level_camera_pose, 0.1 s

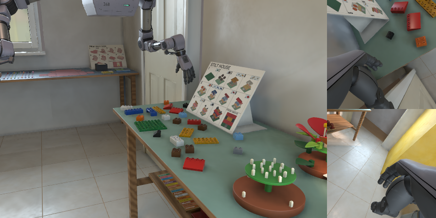R -676 267 1129, 0 100 0, 34 0 -94, 43, tips 15 18 125, 23 76 126, 5 76 126, -11 40 66, -27 38 59. L 115 277 1797, -5 85 53, -52 -47 71, 96, tips 15 12 123, 26 -105 124, 5 -106 125, -16 -106 122, -40 -102 103. Base. Camera 428, 0 26 97, 100 0 0
R331567532500600500534500406043t500500500i500500500m500500500r500500500l500500500 L529569699495585553448453571096t500500500i500500500m500500500r500500500l500500500 B500500500

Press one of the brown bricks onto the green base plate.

Ri500499500 L528569699495585553448452571096 B501494516
